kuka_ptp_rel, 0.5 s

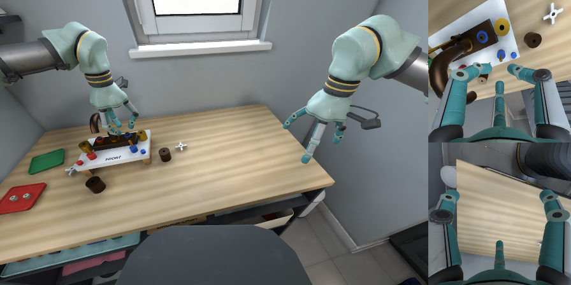R joints 105 54 -83 110 -123 133 100, 439 -282 202, 0 0 -100, 0 100 0, 142, tips 0 -82 147, 71 41 147, -71 41 147. L joints 117 44 -110 87 -110 112 -66, 532 307 184, -1 4 -100, 36 -93 -4, 34, tips 0 25 146, 21 -12 146, -22 -12 146. Torso joints 310. Base. Camera 109 -1 510, 72 -1 -69, -1 -100 0

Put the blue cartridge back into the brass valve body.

L: PTP_REL {A1 -3.05, A2 0.66, A3 0.35, A4 1.41, A5 -0.67, A6 -3.09, A7 2.50}
L: GRIP(33.4)
